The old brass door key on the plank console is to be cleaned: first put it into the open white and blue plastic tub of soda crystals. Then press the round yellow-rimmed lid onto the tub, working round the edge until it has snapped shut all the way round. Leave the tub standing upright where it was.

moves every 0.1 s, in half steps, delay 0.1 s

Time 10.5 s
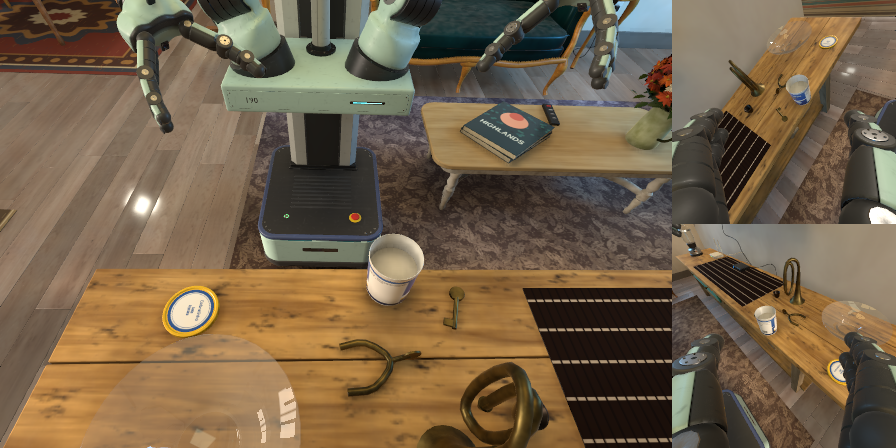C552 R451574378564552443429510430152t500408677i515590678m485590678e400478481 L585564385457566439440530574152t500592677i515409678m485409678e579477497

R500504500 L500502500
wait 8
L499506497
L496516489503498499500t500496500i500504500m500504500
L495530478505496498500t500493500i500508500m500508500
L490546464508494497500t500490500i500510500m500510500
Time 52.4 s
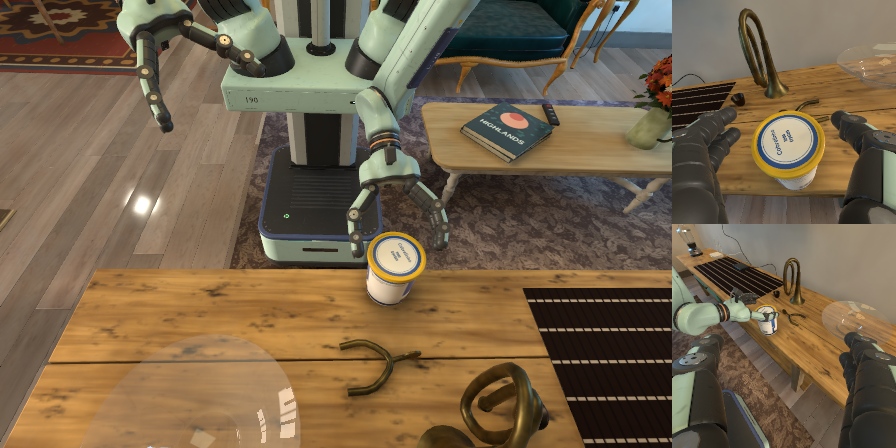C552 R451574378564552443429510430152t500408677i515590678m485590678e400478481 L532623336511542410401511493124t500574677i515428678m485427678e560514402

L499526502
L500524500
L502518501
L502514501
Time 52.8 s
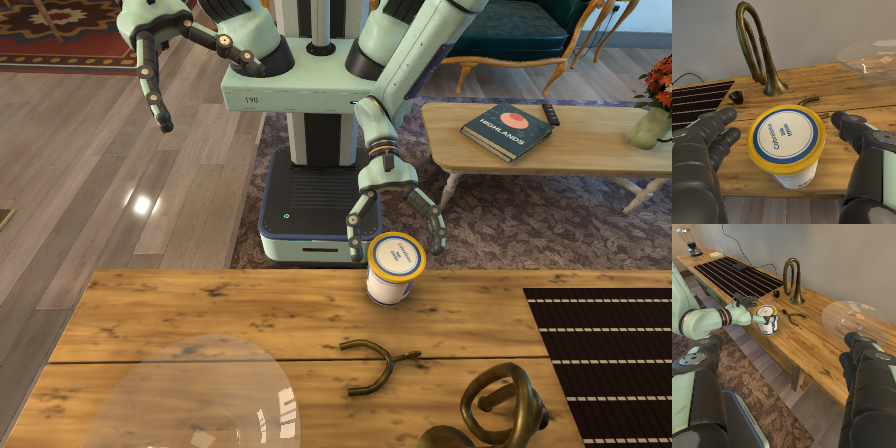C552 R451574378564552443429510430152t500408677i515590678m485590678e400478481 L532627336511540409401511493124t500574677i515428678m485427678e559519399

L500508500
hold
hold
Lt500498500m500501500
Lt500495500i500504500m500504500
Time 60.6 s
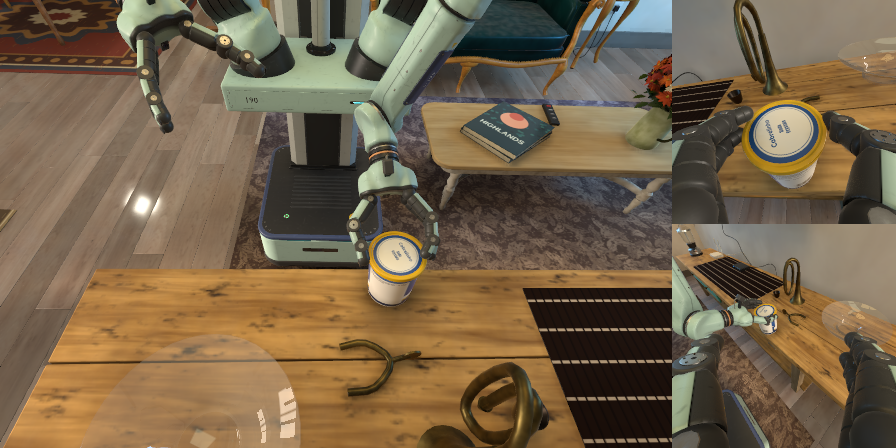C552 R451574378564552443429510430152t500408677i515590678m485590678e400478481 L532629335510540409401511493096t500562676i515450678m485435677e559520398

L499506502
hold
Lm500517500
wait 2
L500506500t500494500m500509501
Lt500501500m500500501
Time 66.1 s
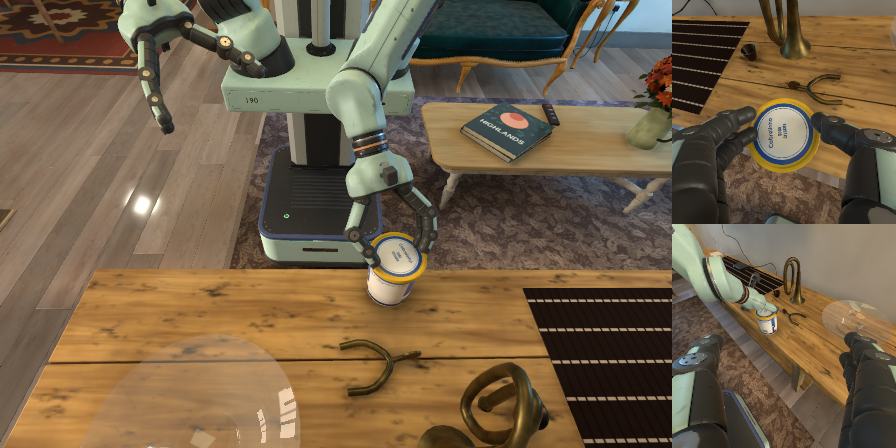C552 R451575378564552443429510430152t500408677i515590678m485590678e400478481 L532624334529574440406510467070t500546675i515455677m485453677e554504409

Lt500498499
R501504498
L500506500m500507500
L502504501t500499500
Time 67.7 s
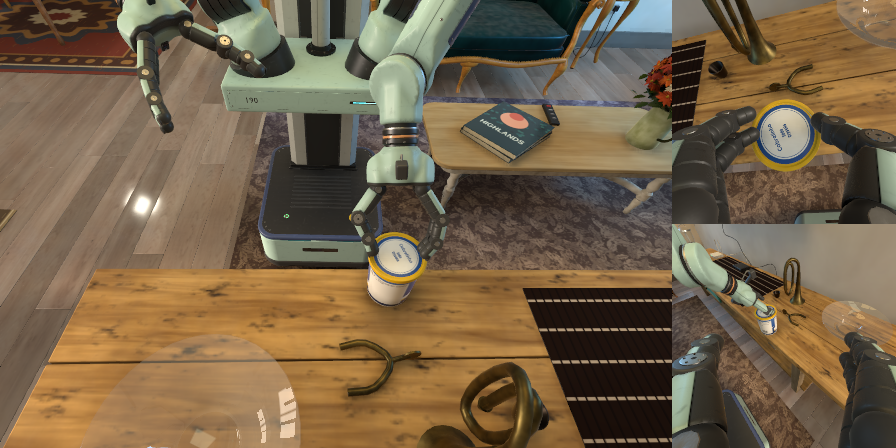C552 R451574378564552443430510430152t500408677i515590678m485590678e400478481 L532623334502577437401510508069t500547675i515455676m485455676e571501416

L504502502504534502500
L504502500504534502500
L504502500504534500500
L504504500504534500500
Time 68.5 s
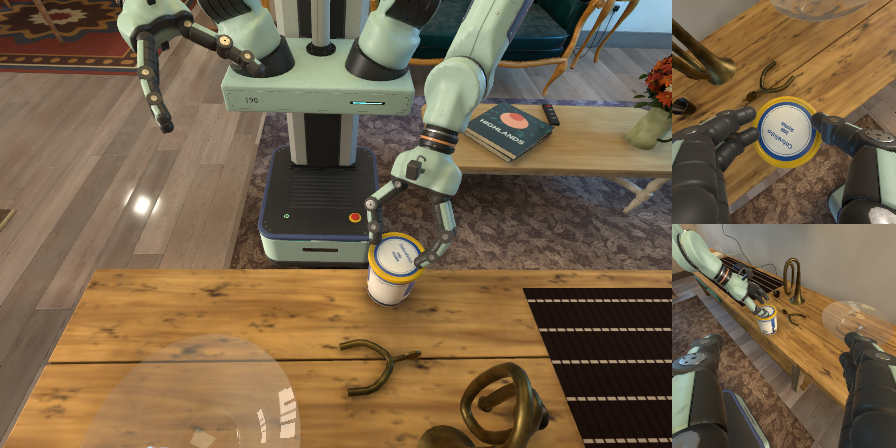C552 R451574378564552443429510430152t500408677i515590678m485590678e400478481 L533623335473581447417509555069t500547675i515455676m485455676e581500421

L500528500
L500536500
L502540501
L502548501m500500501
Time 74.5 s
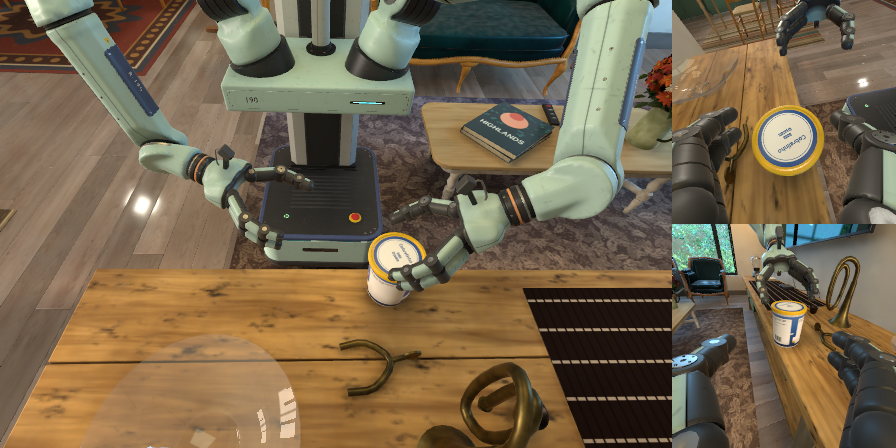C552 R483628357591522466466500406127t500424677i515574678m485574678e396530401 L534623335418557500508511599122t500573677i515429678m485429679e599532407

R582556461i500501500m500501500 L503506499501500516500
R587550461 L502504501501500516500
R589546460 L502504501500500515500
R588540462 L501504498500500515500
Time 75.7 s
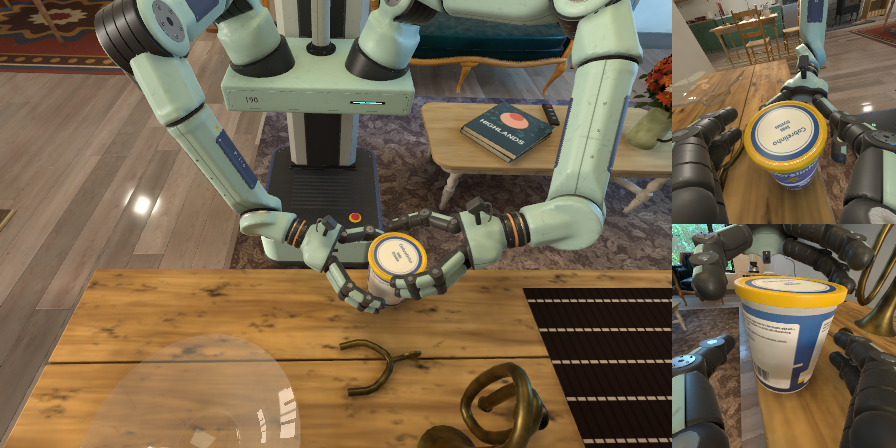C552 R529650337592522467466500406129t500423677i515575678m485575678e430558384 L534629335408539500504511599122t500573677i515429678m485429679e606548404

hold
hold
R500502500
hold
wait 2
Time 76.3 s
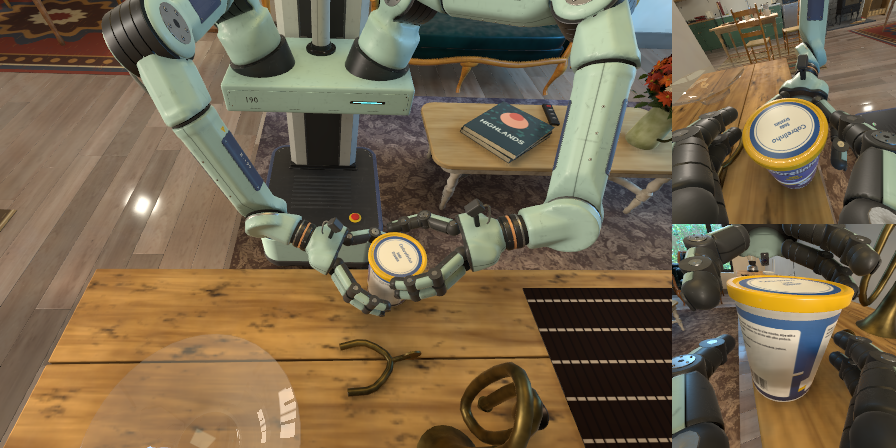C552 R532650336591522466466500406129t500423677i515575678m485575678e432559384 L534630335408539500504511599122t500573677i515429678m485429679e606549404

R500504500
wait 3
Rt500504500i500497500m500497500 Lt500496500i500502500m500502500
Rt500507500i500494500m500494500 Lt500492500i500506500m500505500
Rt500510500i500491500m500491500 Lt500489500i500509500m500509500
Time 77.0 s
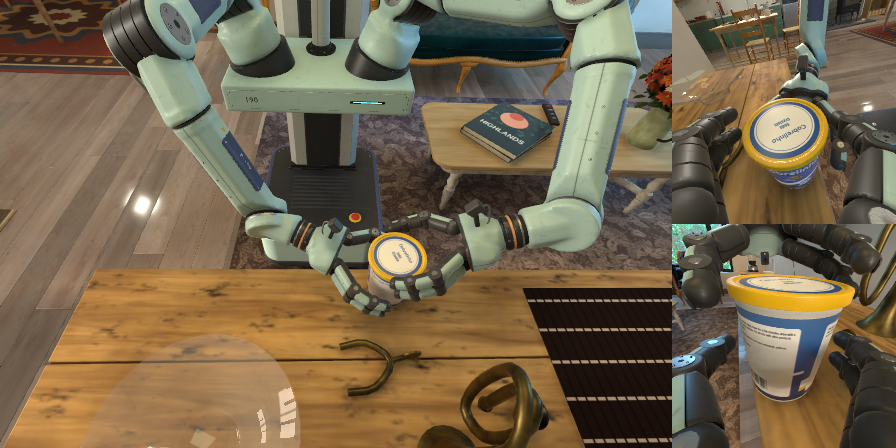C552 R532650336591522466466500406128t500424677i515575678m485575678e432559384 L534630335408539500504511599121t500572677i515429678m485429679e606549404

Rt500509500i500489500m500489500 Lt500491500i500511500m500510500
Rt500507500i500489500m500489500 Lt500505500i500510500m500511500
Rt500505500i500489500m500489500 Lt500497501i500503500m500505500
Rt500505500i500489500m500489500 Lt500485501i500508501m500511501
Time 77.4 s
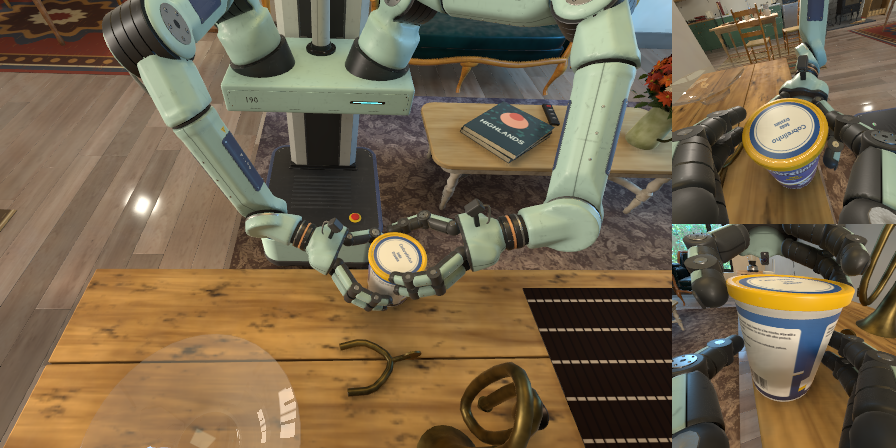C552 R532650336591522466466500406105t500435677i515563678m485563678e432559384 L534630335408539500504511599105t500566677i515441678m485436678e606549404

Rt500506500i500495500m500495500 Lt500471499i500515500m500516500
Rt500508500i500501500m500501500 Lt500474499m500517500
Rt500508500i500501500m500501500 Lt500470497i500516498m500527499
Rt500504501i500491500m500491500 Li500511498m500531498
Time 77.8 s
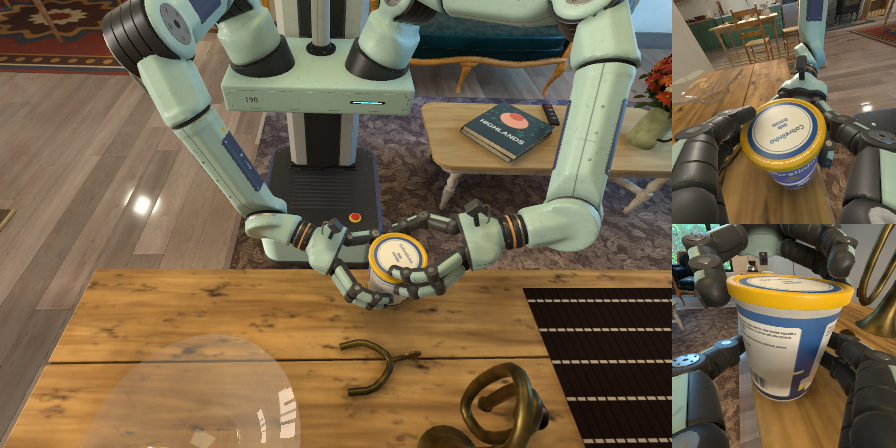C552 R532650336591522466465500406093t500442677i515558678m485558678e432559384 L534630335408539500504510599094t500561677i515456678m485434678e606549404

Rt500512500i500480499m500480499 Lt500476498i500506499m500529499
Rt500521498i500473497m500473497 Lt500479499i500499500m500526500
Ri500476498m500476498 Lt500484499i500494501m500523500
Rt500525497i500475497m500475497 Lt500487500i500492501m500521500
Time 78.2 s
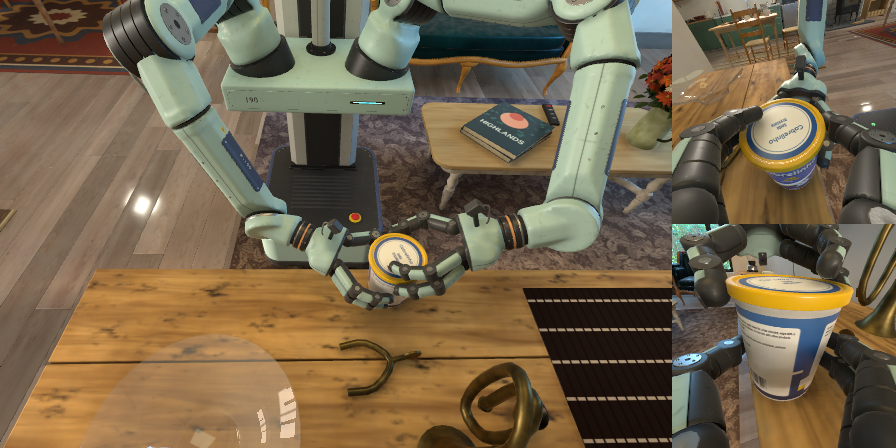C552 R532650335591522466465500406090t500443677i515556678m485555678e432559384 L534630335408539500505510599090t500560677i515462677m485434678e606549404

Lt500488500i500492501m500519500
Lt500489500m500518500
Lt500489500i500496500m500517500
Lt500489500
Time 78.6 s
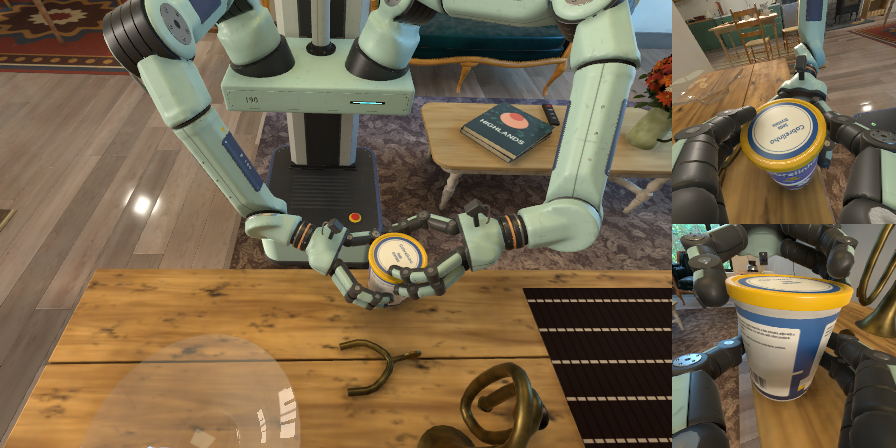C552 R532650335591523466465500406090t500443677i515555678m485555678e432559384 L534630335408539500505510599096t500563676i515454678m485435678e606549404

R499504502 L501500498t500489500m500515500
R499508502 L501496498i500498500
R499512502 L501492498
R498516504 L501488498
R498520504 L501486498t500488501i500501500m500517501
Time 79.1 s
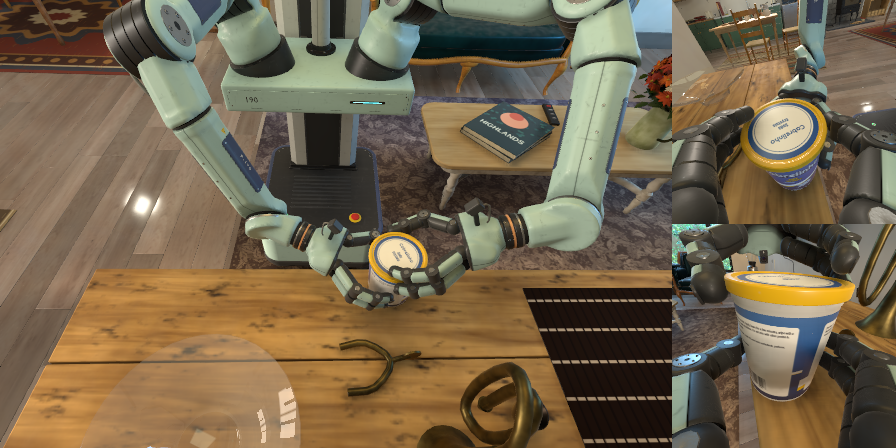C552 R532650335592522466466500406090t500443677i515555678m485554678e432559384 L534629335408539500504511599097t500563676i515451678m485435677e606549404

R498522504 L500492500
R498524504 L500494500
L501496498t500487500
L501498498m500518501
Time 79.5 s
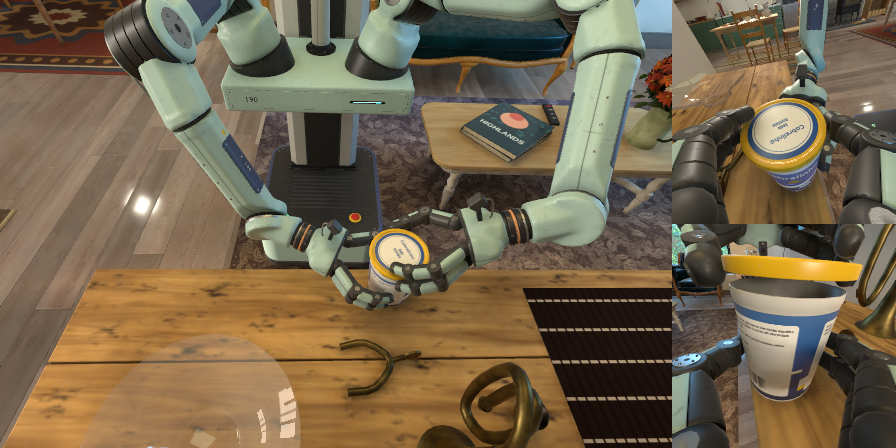C552 R532651335592521466465500406089t500442677i515554678m485554678e432560384 L534627335408539500504511599097t500562677i515452678m485435678e606546405

hold
hold
hold
R498516504t500515499i500487499m500487499 L500498500500498500500i500501500m500520501
R498512504t500501500i500499500m500499500 L500494500500496500500
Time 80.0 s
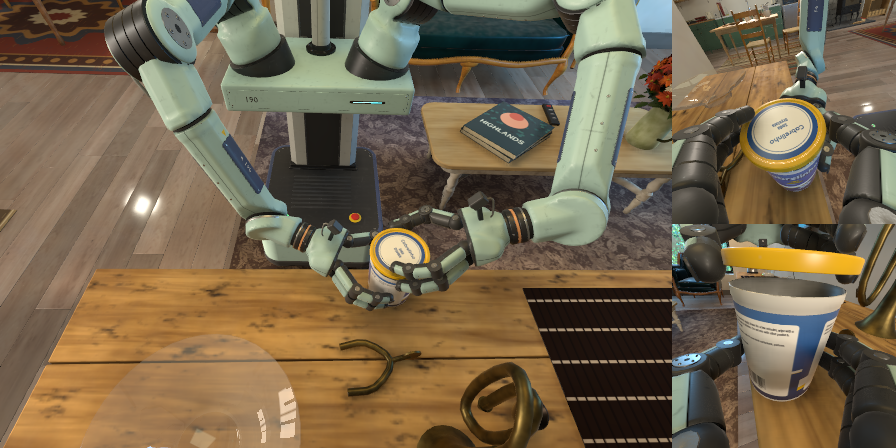C552 R532651335592521466465500406089t500442677i515554678m485554678e432561384 L534626335408539500504511599096t500562677i515452678m485434678e606546405

R500508504t500499500i500501500m500501500 L500490500500492500500
R500504504 L500490500500490500500
R499498502t500499500i500500501m500500501 L501490503500490500500m500519500
Rt500499500i500501500m500501500 L500490504500490500500
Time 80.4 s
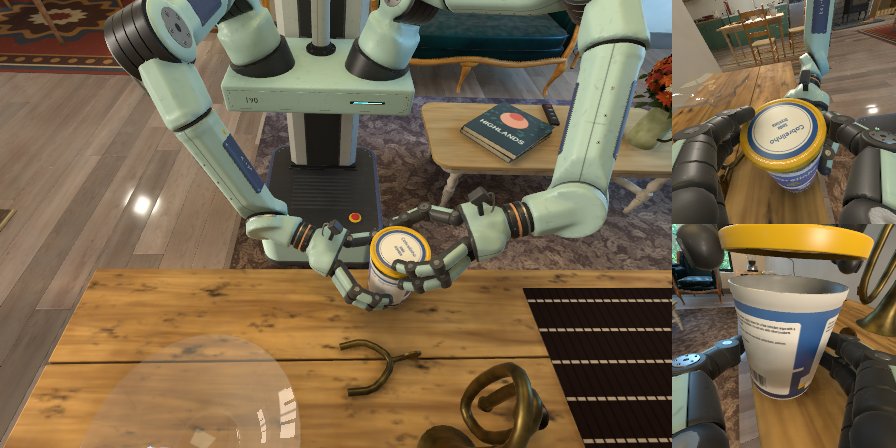C552 R532651336591522466465500406093t500441677i515557678m485556678e432560384 L534624335408539495499511599096t500562677i515453678m485434678e607543407

Rt500496500i500504500m500504500 L499490502500490500500
R497500501t500491500i500508500m500508500 L499492502500490500500
R481500507t500489500i500510500m500511500 L499494502500492500500
R463496514t500489500i500511500m500511500 L499494502500492500500m500518501
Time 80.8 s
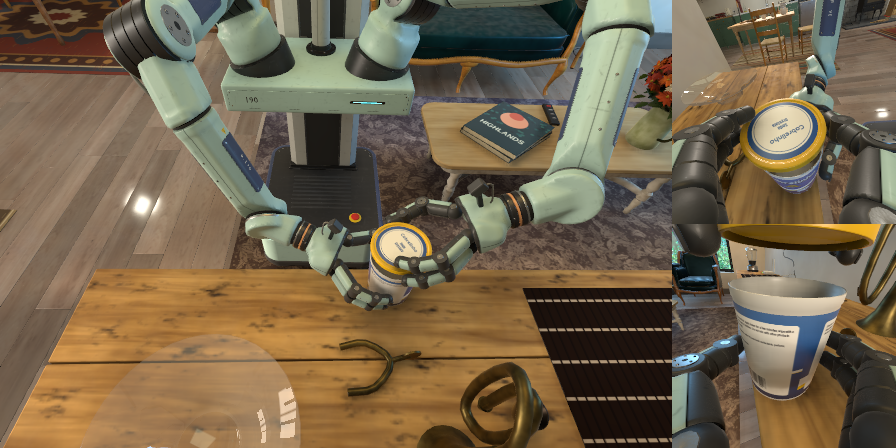C552 R532651336591522466466500406102t500436677i515561678m485560678e432559384 L534622335409539488492511599096t500562677i515453678m485435678e609538411

R442492521t500490500i500511500m500511500 L499494502500494500500
R426488525t500488500i500511500m500511500 L499494502500496500500
R417486527i500510500m500510500
R411482529t500496500 Lm500520500
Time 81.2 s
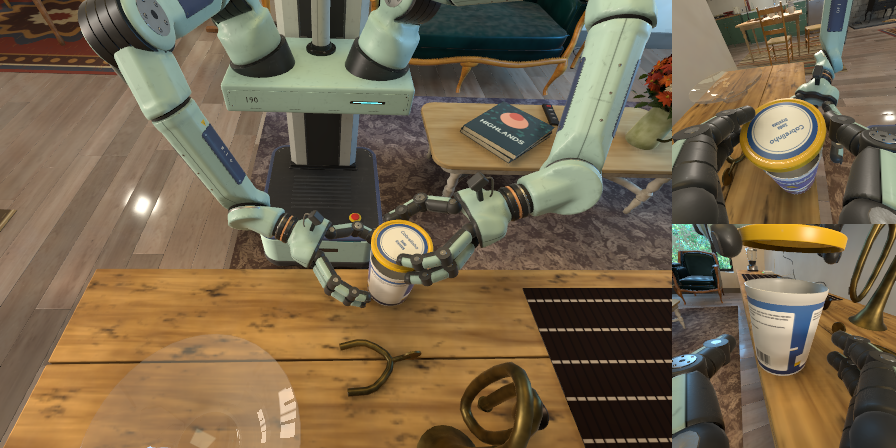C552 R520649340591523466465500406130t500422677i515574678m485574678e423555385 L534620336409539484487511599096t500562677i515453678m485434678e610536413

R410478531
R411472529502500501500
R414466528502502505500 Lm500518501
R417462527504504511500
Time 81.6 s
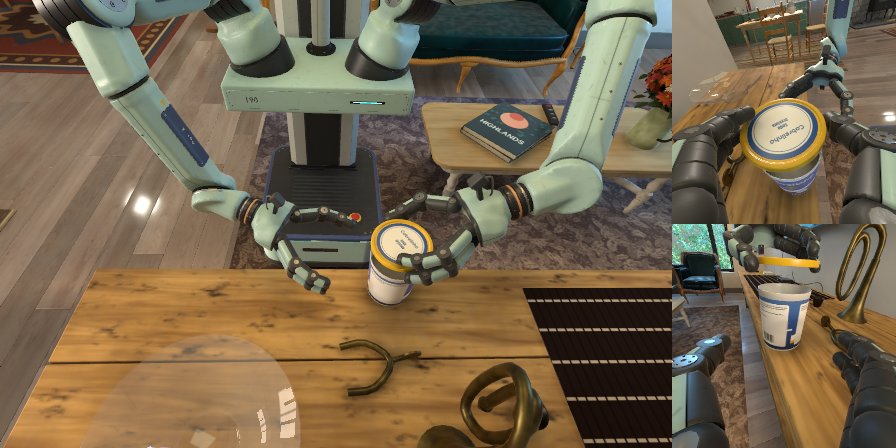C552 R504644346591523466465500406140t500418677i515581678m485580678e409547390 L534620336409539484487511599096t500562677i515453678m485435678e610536413

R419456526506508516500
R425448524509510519500 Lm500519500
R431444521510512520500
R439446518510512520500
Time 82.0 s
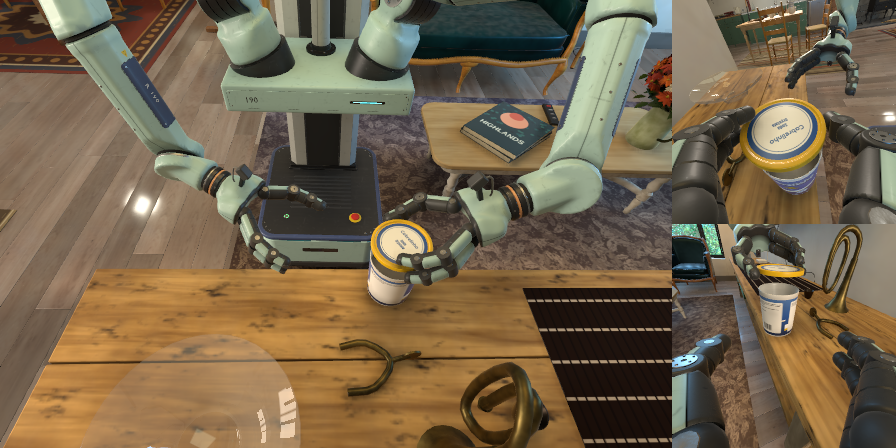C552 R486635352587533462460500408140t500418677i515581678m485580678e402528400 L534620336409539484487511599096t500562677i515453678m485434678e610536413

R451456515508508515500
R466466511506504511500
R480484504
hold
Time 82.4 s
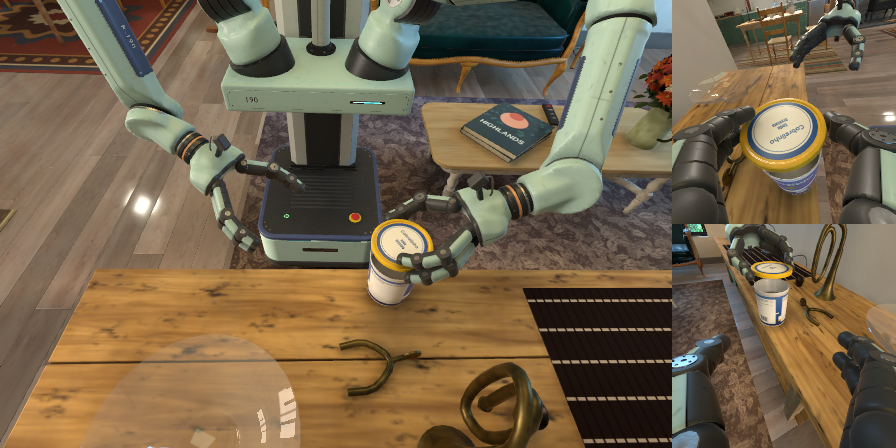C552 R473624356578546458453500412140t500418677i515581678m485580678e401511412 L534620336409539484487511599096t500562677i515453678m485434678e610536413

L500502500
hold
L500504500
L499518502e495500496
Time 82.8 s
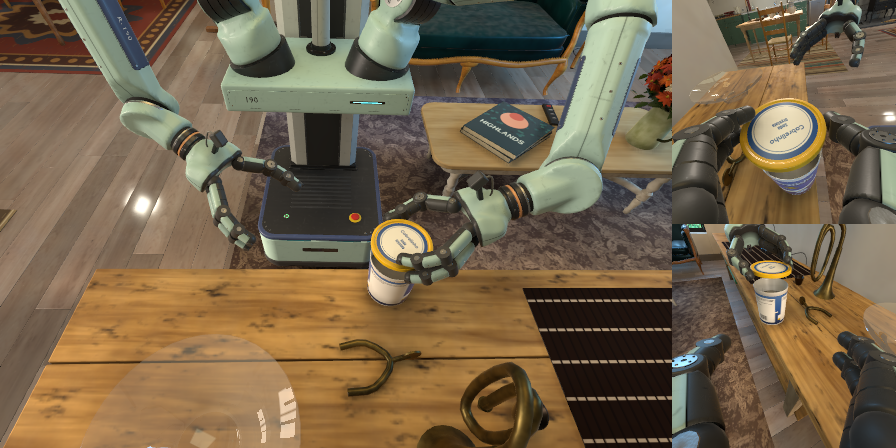C552 R472623356578547458453500412140t500418677i515581678m485580678e402509413 L534620336409539484487511599096t500562677i515453678m485434678e610536413

L499532502
L499538502
L502536501
L501530503
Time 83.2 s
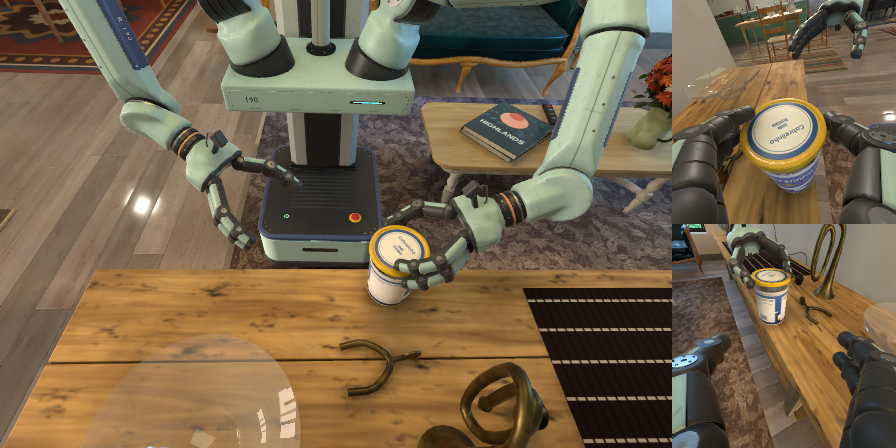C552 R472624356578547458453500412140t500418677i515581678m485580678e402509413 L534625336409539484487511599096t500562677i515453678m485434678e610539411

L500524500
L500518500
L500514500
hold
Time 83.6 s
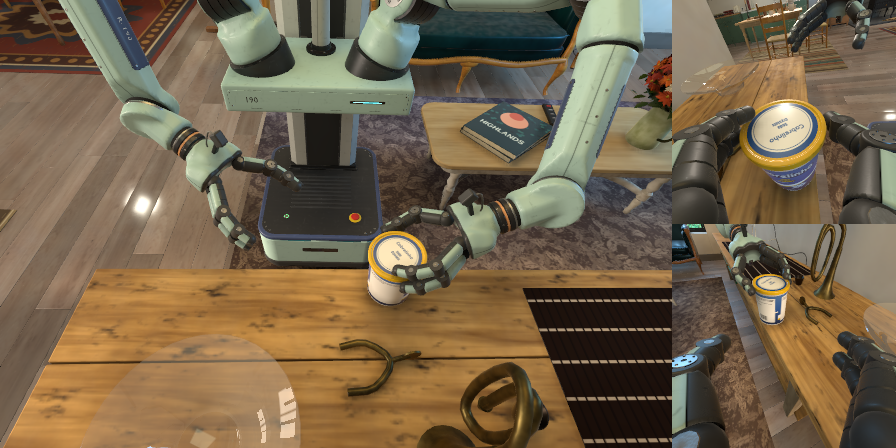C552 R472623356578547458453500412140t500418677i515581678m485580678e402509413 L534630336409539484487511599096t500562677i515453678m485435678e610543410

hold
Li500502499
Lt500491500i500501500m500514501
Lt500493500i500499500m500510501
Lt500498500i500500501m500503500
Lt500501500m500500499
Li500499500m500499500
Lt500501500i500498500
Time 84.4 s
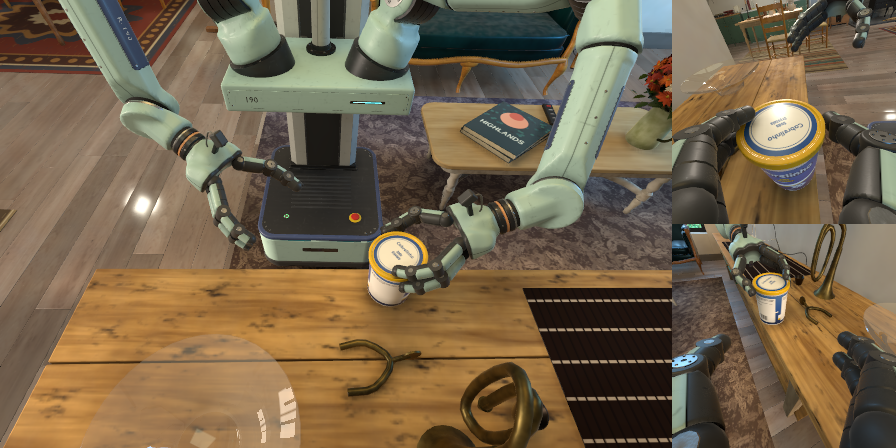C552 R472624356578547458453500412140t500418677i515581678m485580678e402509413 L534631336409539484487511599094t500562677i515453678m485437678e610543410

Lm500499500
Lt500503500i500495500m500497500
Lt500506500i500489500m500493500
Lt500508500i500480499m500489500
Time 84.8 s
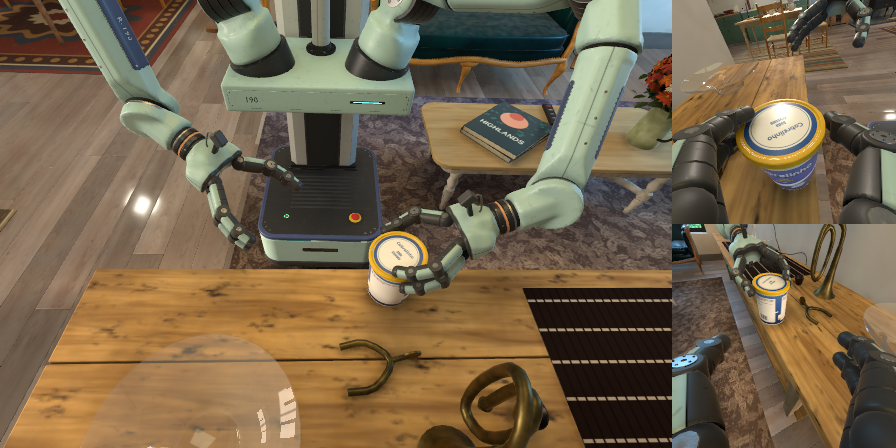C552 R472624356578547458453500412140t500418677i515581678m485580678e402509413 L534631336409539484487511599098t500563677i515452678m485435678e610543410

Lt500508500i500480499
Lt500504500i500488500m500497500
Lt500501500i500496500m500501500
Lm500503500
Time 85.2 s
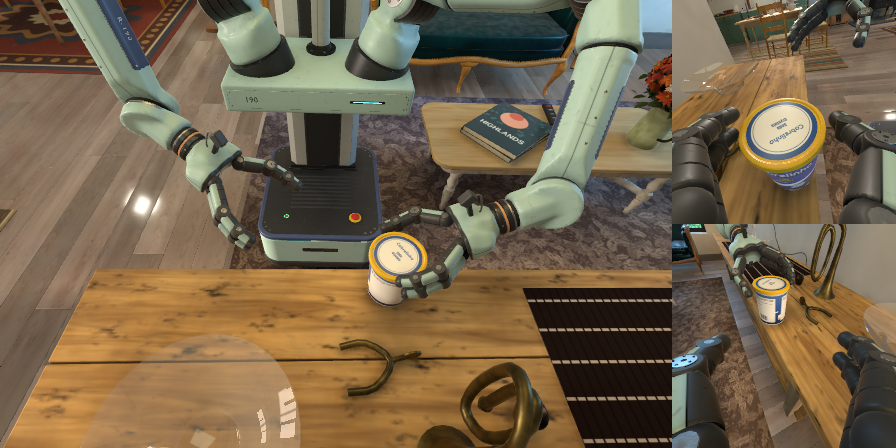C552 R472623356578547458453500412140t500418677i515581678m485580678e402509413 L534631336409539484487511599122t500572677i515430678m485425678e610543410

Lm500503500
Lm500503500
Lm500503500
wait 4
L500500500
L500490500
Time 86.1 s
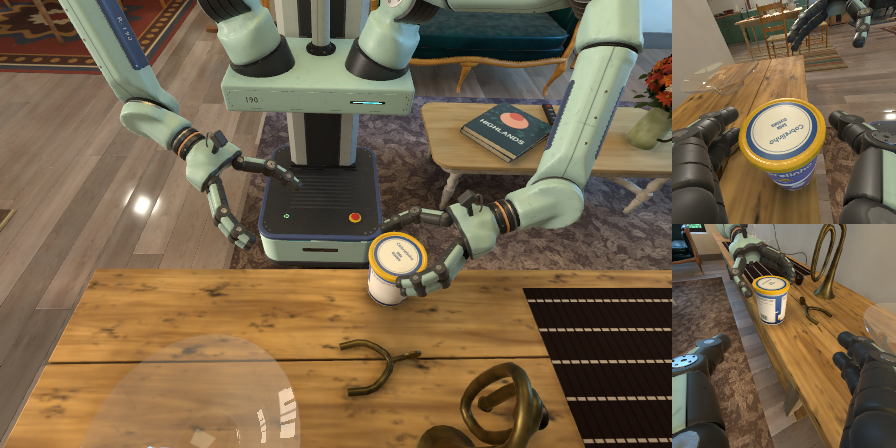C552 R472624356578547458453500412140t500418677i515581678m485580678e402509413 L534631336409539484487511599119t500571677i515430678m485430678e610543410

L500476500
L500464500
L500460500
L500474500
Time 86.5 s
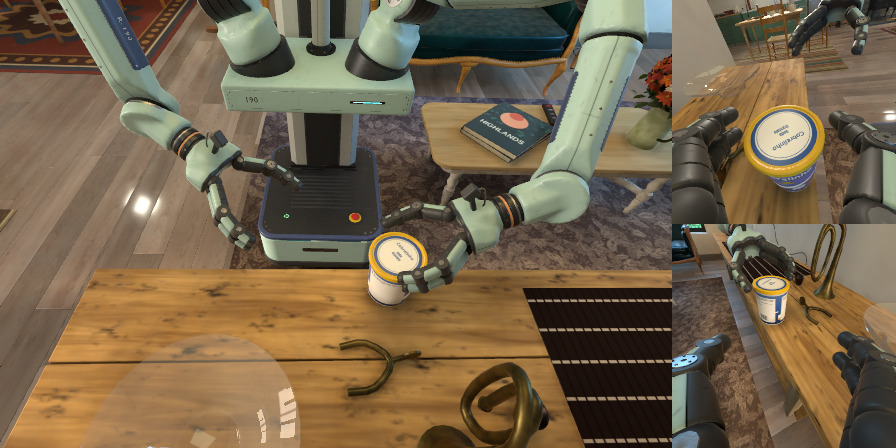C552 R472623356578547458453500412140t500418677i515581678m485580678e402509413 L534626336409539484487511599119t500571677i515430678m485430678e610539411

hold
L500502500
hold
Lt500499500i500502500m500503500
L500502500499500497500t500496500i500505500m500506500
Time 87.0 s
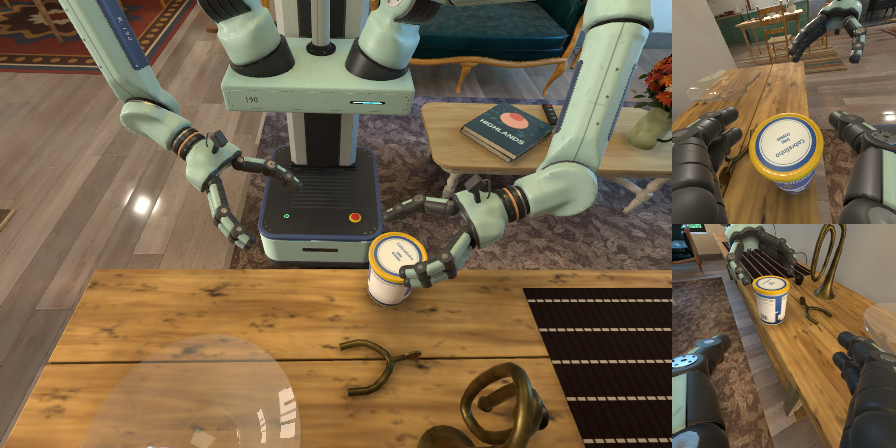C552 R472624356578547458453500412140t500418677i515581678m485580678e402509413 L534622336409539484487511599119t500571677i515430678m485430678e610537412

L501502498501500494500t500492500i500509500m500509500
L501502498502500492500t500490500i500511500m500511500
L500502500499500493500t500491500i500511500m500511500
L500502500499502493500t500494500i500511500m500511500
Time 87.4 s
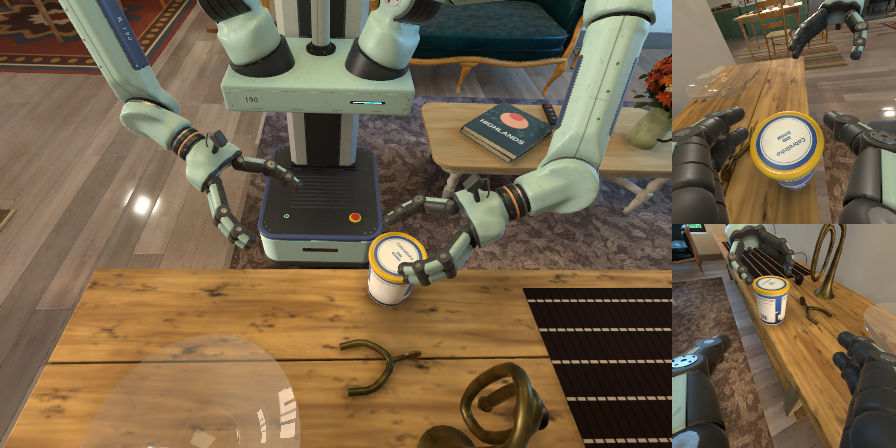C552 R472624356578547458453500412140t500418677i515581678m485580678e402509413 L534622336411543484488511599100t500562677i515440678m485441678e608535412

L501502498500502491500t500495500i500511500m500511500
L499502497500500491500t500494500i500505500m500505500
L498502499501500494500t500492500i500505500m500505500
L500502500501500494500t500492500i500504499m500503499
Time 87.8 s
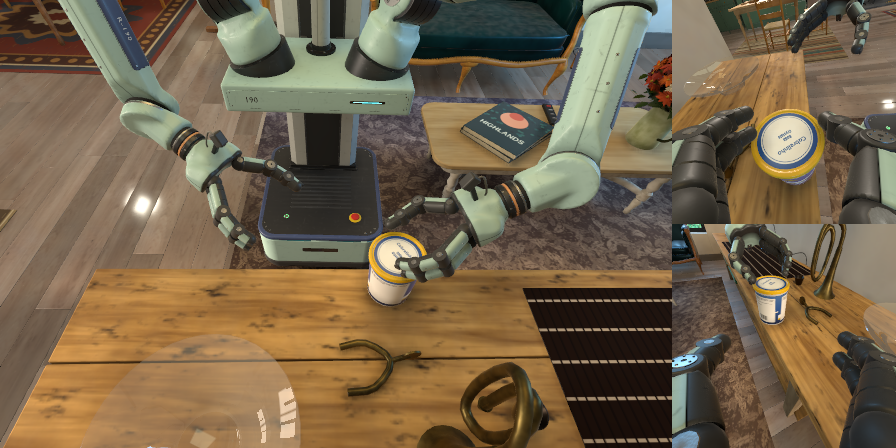C552 R472624356578547458453500412140t500418677i515581678m485580678e402509413 L534623336413548484489512599083t500557677i515451678m485451678e607532412

L501502498500502491500t500499500i500504500m500505500
L500502500500502491500t500489499i500511498m500511498
L500502500499502493500t500498500i500500499m500501500
L500502500501500494500t500495499i500503499m500502499
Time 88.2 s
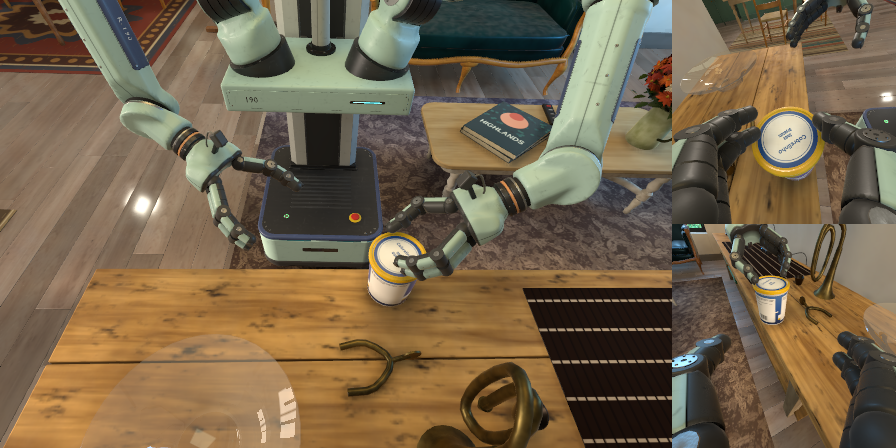C552 R472624356578547458453500412140t500418677i515581678m485580678e402509413 L534623336416553485491513599065t500546676i515459677m485459677e604529412

L501506498502500492500t500502499i500495500m500495500
L498520499
L498536499
L500540500
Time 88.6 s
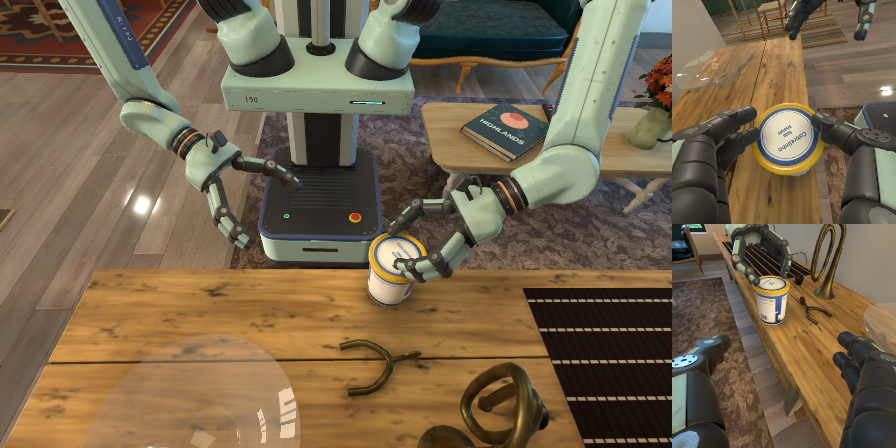C552 R472623356578547458453500412140t500418677i515581678m485580678e402509413 L534625335418556486491512599069t500547675i515455676m485455676e603528411

L502542501m500499501
L502544501
R502504496 L502540501m500499502
L502528501
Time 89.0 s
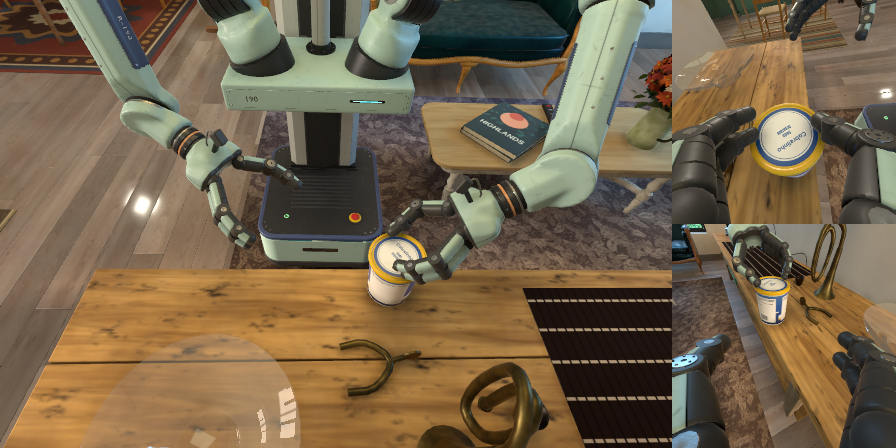C552 R472623356578547458453500412140t500418677i515581678m485580678e402510412 L534625336417554486491512599069t500546675i515454676m485455676e603530410

L502512501
L503498499t500502501m500499502
L502488501499498497500t500502501
L499486502498486499500
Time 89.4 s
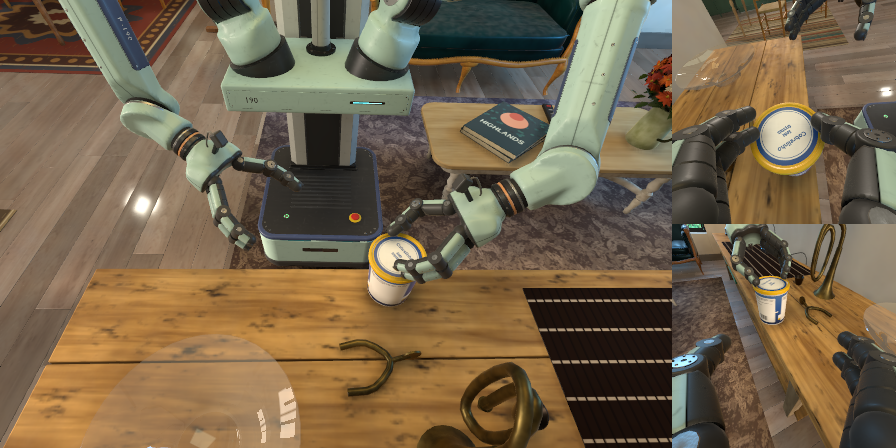C552 R472624356578547458453500412140t500418677i515581678m485580678e402510413 L534625335418556486491512599070t500547675i515454676m485455677e603529411

R499502502 L496494503500472500500
L499500502500464500500t500499499m500501499
L498502504500462500500
R500502500 L498500504500462500500
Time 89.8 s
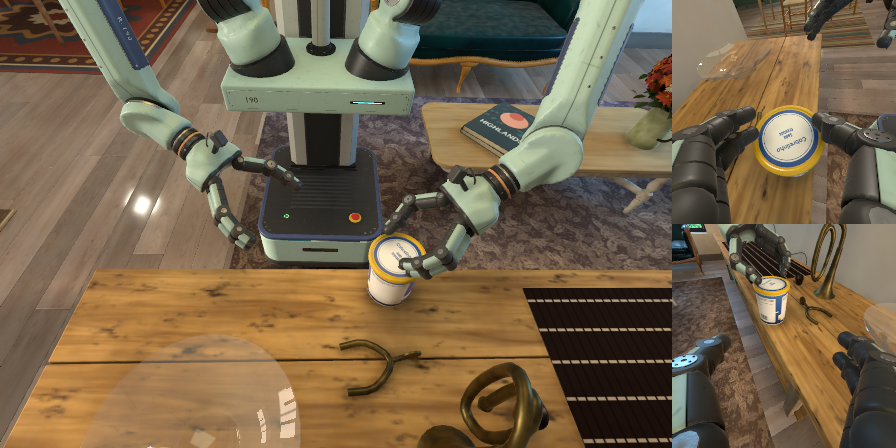C552 R472624356578547459453500412140t500418677i515581678m485580678e402509413 L534623335423556469471513595071t500547675i515454676m485454677e605523416

L498502504500464500500
L501504503500472500500
L499504502500478500500t500500501
L497504501500480500500
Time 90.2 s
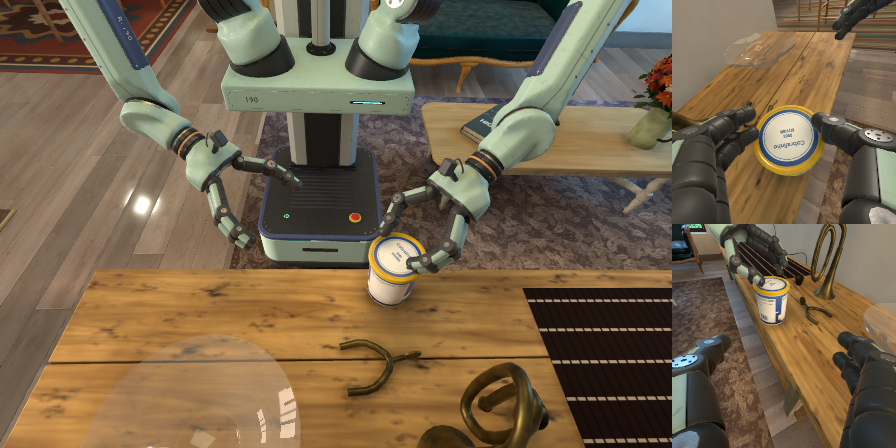C552 R472623356578547459453500412140t500418677i515581678m485580678e402509413 L534623335433556452449512585070t500547675i515454676m485455677e612523423

L495506506500482500500
L487516514504488500500
L488514512504492502500e567606531
L501496498497488501500e560612537
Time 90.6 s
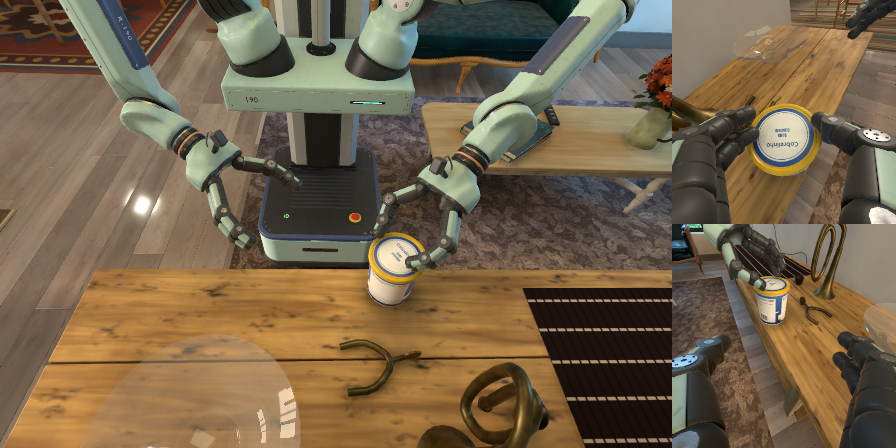C552 R472623356578547459453500412140t500418677i515581678m485580678e402509413 L532625337438558446441511580070t500547676i515454676m485454677e626538429

L510492493497484501500
L509496495498486499500e524564520
L501500498498488499500
L497502501500480500500
